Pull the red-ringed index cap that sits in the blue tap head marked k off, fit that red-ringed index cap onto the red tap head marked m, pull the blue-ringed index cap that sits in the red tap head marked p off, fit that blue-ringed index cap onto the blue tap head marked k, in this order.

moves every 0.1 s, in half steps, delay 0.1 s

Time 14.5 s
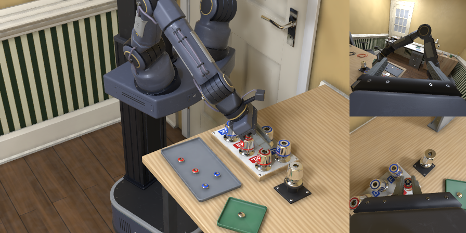C537 R560763573563577490485500401019e482671626 L552690675439507421421487560110e546662783

R489498519
R477496538
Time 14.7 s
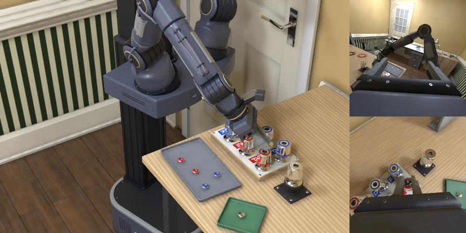C537 R560763574563577490485500401019e481670626 L552690675439507421421487560110e546662783

R463494560
R452496577
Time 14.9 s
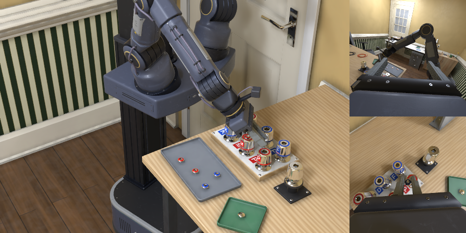C537 R557763578563577490485499401019e479669627 L552690675439507421421487560110e546662783

R448496586
R447496588
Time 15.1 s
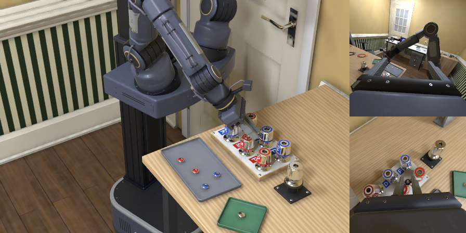C537 R550762589564576489485499401019e470664634 L552690675439507421421487560110e546662783

R451496583
R455498576
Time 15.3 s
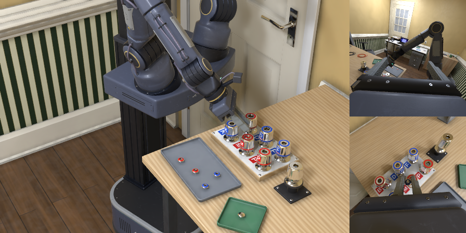C537 R546762596564576489484499401019e467663637 L552690675439507421421487560110e546662783

R465502559
R475506543
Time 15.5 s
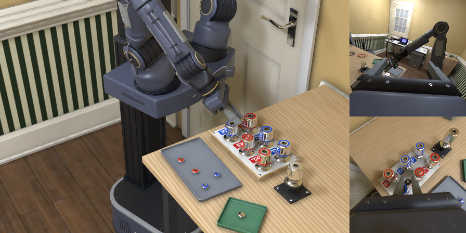C537 R542762603564577490485499401019e462661641 L552690675439507421421487560110e546662783

R487514523502500501500
R493518510
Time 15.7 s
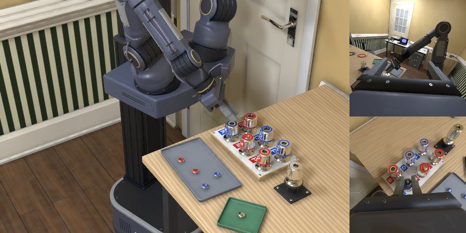C537 R540763607563577490485500401019e459661643 L552690675439507421421487560110e546662783

R497518501
R500512500
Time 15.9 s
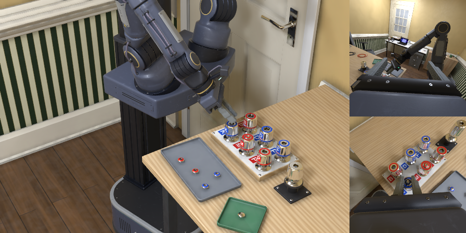C537 R539765607563577490485500401019e460661642 L552690675439507421421487560110e546662783

R499508502
hold
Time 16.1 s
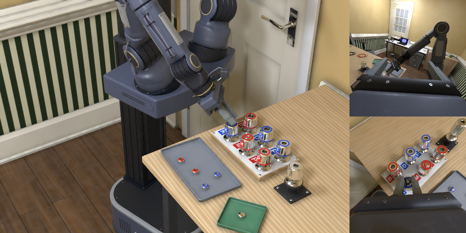C537 R540766607563577490485500401019e460661641 L552690675439507421421487560110e546662783

hold
R499502502500500500510
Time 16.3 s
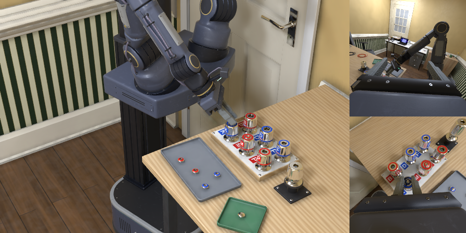C537 R540766607564577490485500401019e460661641 L552690675439507421421487560110e546662783

R499502502500500500509
hold
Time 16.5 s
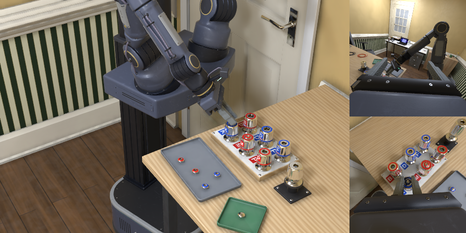C537 R540766607564576490485500401019e460661641 L552690675439507421421487560110e546662783

hold
hold
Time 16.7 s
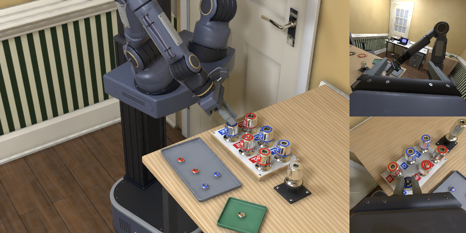C537 R539766607564576490485500401026e460661641 L552690675439507421421487560110e546662783

hold
R499498502501500503500
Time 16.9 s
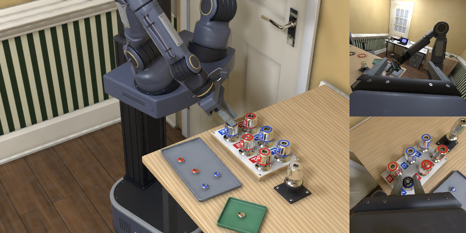C537 R540767607563577490485500401028e460662641 L552690675439507421421487560110e546662783

R498492504502498510500
R498486504504498520500
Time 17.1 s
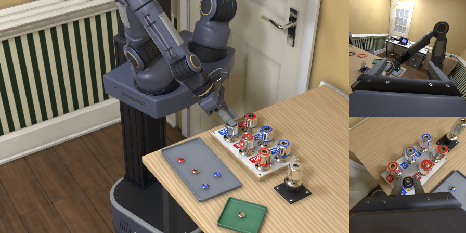C537 R539766607561579491485500401028e461661642 L552690675439507421421487560110e546662783

R498482504503500526500
R496486503505502531500
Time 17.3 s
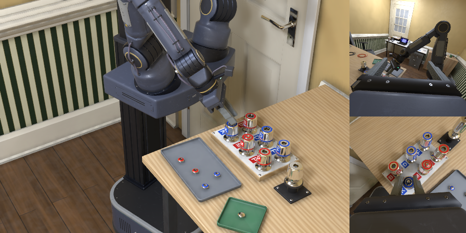C537 R540764608554584492486500401028e463660645 L552690675439507421421487560110e546662783

R494490499505502536472
R494496499506502538500
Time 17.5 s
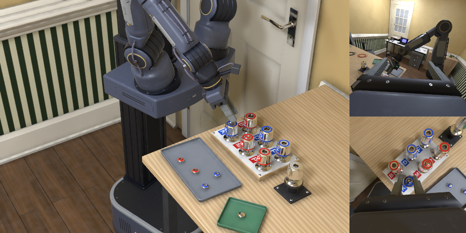C537 R539763608546589493485500401028e464659646 L552690675439507421421487560110e546662783

R494500499506500538500
R493504501506500538500
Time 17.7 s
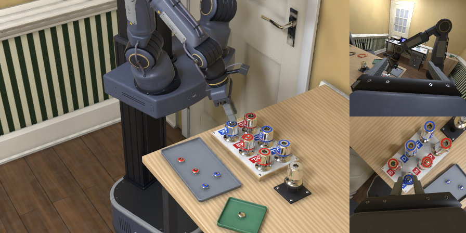C537 R539763608533594495485500401028e468659646 L552690675439507421421487560110e546662783

R495504502506500538500
R495506502504500537500
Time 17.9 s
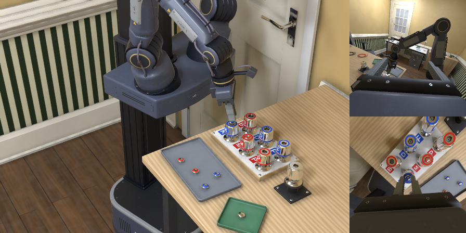C537 R538764608516599498485500401004e478659646 L552690675439507421421487560110e546662783

R495508502504500533500
R496510503503500521500
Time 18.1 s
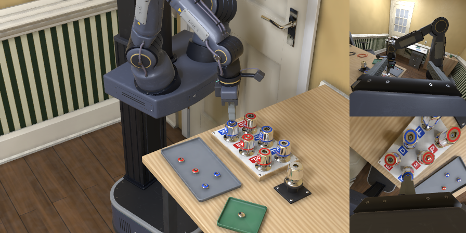C537 R538764607506600499485500401000e481660646 L552690675439507421421487560110e546662783

R497510501
R497514501
